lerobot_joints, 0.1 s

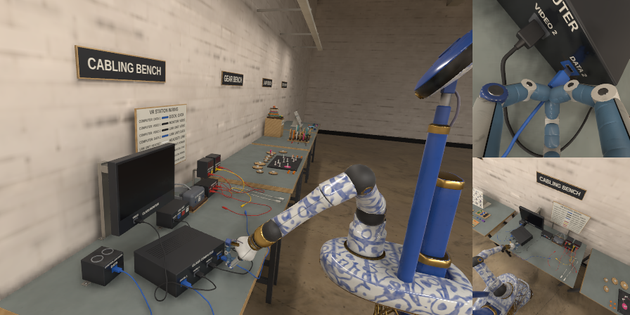R joints -75 50 -45 107 -23 12 154, 567 255 43, 66 -17 -73, 2 -97 24, 0, tips 0 -9 134, 5 3 132, -8 6 135. Torso joints 529. Base. Camera 266 1195 702, 29 -93 -24, -95 -31 6
{"j1.pos": -75.3, "j2.pos": 49.7, "j3.pos": -45.3, "j4.pos": 106.9, "j5.pos": -22.8, "j6.pos": 11.9, "j7.pos": 153.6, "grip.pos": 0, "thumb_x.pos": 0.0, "thumb_y.pos": -8.7, "thumb_z.pos": 134.2, "index_x.pos": 4.7, "index_y.pos": 2.8, "index_z.pos": 131.9, "middle_x.pos": -7.5, "middle_y.pos": 5.7, "middle_z.pos": 134.5, "t1.pos": 529.1, "forward.pos": 0.0, "left.pos": 0.0, "turn_left.pos": 0.0}

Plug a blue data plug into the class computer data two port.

{"j1.pos": -74.1, "j2.pos": 49.8, "j3.pos": -44.8, "j4.pos": 106.1, "j5.pos": -22.8, "j6.pos": 12.0, "j7.pos": 153.0, "grip.pos": 10, "thumb_x.pos": 0.0, "thumb_y.pos": 9.5, "thumb_z.pos": 118.1, "index_x.pos": -15.3, "index_y.pos": -9.1, "index_z.pos": 111.9, "middle_x.pos": 15.4, "middle_y.pos": -9.2, "middle_z.pos": 110.4, "t1.pos": 529.1, "forward.pos": 0.0, "left.pos": 0.1, "turn_left.pos": 0.0}
